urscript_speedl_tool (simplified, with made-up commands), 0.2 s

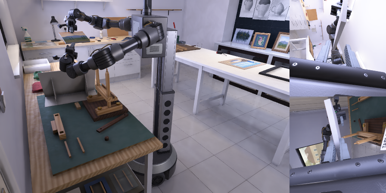R -548 200 1502, 32 36 -88, -25 92 29, 11. L -490 270 1331, -5 -31 95, 25 -93 -29, 37. Base. Camera 736, 1 43 90, 100 -1 0

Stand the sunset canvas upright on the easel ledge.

right: speedl(in_tool([0.000, 0.000, 0.000, 0.00, 0.00, 0.00]), a=5)
right: rq_move(255)
left: speedl(in_tool([-0.003, 0.045, -0.017, 0.17, 0.10, 0.01]), a=5)
left: rq_move(169)
set_base([0.000, 0.000, 0.00])
